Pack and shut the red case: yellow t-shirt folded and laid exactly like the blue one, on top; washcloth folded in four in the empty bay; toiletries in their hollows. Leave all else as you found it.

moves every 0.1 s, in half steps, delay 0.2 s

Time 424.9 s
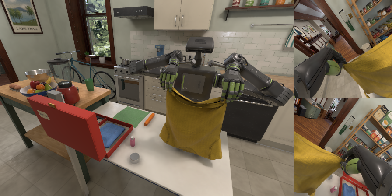C527 R533565415482591463462459417000t516549620i523559626m505537620r487547621l472549609e485555484 L593564388483591462538541583000t511443616i522446624m502438626r487447622l472445609e673570408

R505460518477500512500 L507458518476500509500
R505460519477500512500 L507460518477500512500
R505460519475500511500 L510460517477500512500
R505462518478500510500 L508460517478500510500
R504476511487500505500 L503474512486500507500
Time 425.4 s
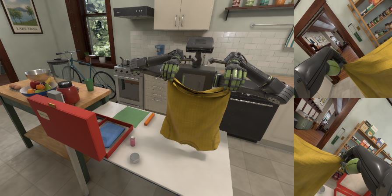C527 R534554419474578444468438429000t516549620i523559626m505537620r487547621l472549609e485552487 L594553391474579444533562571000t511443616i522446624m502438626r487447622l472445609e676568409

L502490505
hold
R499498502
hold
hold
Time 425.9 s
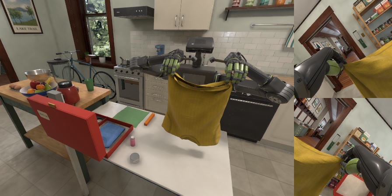C527 R535548420471571436470430436000t516549620i523559626m505537620r487547621l472549609e485550487 L596547393470571436530570565000t511443616i522446624m502438626r487447622l472445609e677568410

B499500500
R501498503 B493500500
Re500494504 B483500500
Le505496502 B471500500
R504492515497500501500 L504492515497500501500 B461500500
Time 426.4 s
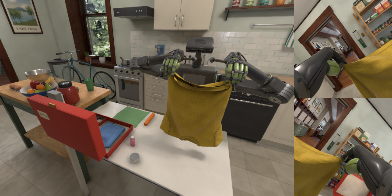C527 R535549421471571436470430435000t516549620i523559626m505537620r487547621l472549609e485550488 L596548393470571436530570565000t511443616i522446624m502438626r487447622l472445609e678568411

R505494513 B452501500
B445501500
B439500500
B436500500
B434501500
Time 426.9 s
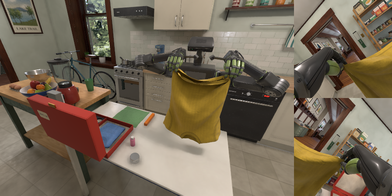C527 R545548442470571436471429436000t516549620i523559626m505537620r487547621l472549609e495549509 L605547414470571436530571564000t511443616i522446624m502438626r487447622l472445609e688567431

B434501500
B435500500
B439500500
B444500500
Lt509478485 B451500500
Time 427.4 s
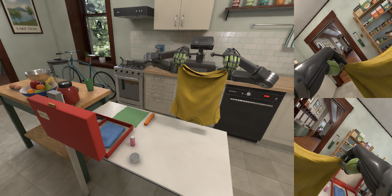C527 R558548471470571436471429436000t516549620i523559626m505537620r487547621l472549609e509549541 L619547443470571436529571564000t511443616i522446624m502438626r487447622l472445609e702567463

B460500500
B470501500
B480501500
B491500500
hold
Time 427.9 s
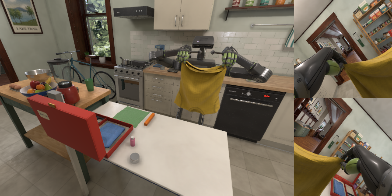C527 R570548497470570436471429436000t516549620i523559626m505537620r487547621l472549609e520550564 L631547469470570436529571564000t511443617i522446624m502438626r487447622l472445609e713567486

hold
hold
hold
hold
hold
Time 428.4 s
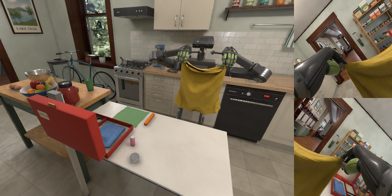C527 R570549497470571436470430436000t516549620i523559626m505537620r487547621l472549609e521550566 L631548469470571436530570565000t511443617i522446624m502438626r487447622l472445609e714567488

hold
hold
R499498502 L499498502
hold
hold
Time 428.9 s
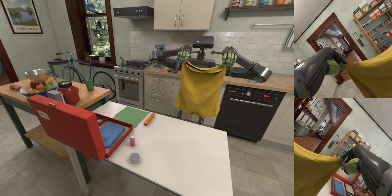C527 R571548498470571436471429436000t516549620i523559626m505537620r487547621l472549609e521549566 L631547470470571436529571564000t511443617i522446624m502438626r487447622l472445609e714567488

hold
hold
hold
hold
hold
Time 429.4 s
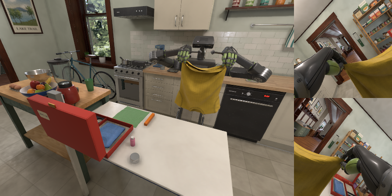C527 R571548498470571436471429436000t516549620i523559626m505537620r487547621l472549609e521549566 L631547470470571436530571564000t511443617i522446624m502438626r487447622l472445609e714567488

hold
hold
hold
hold
hold
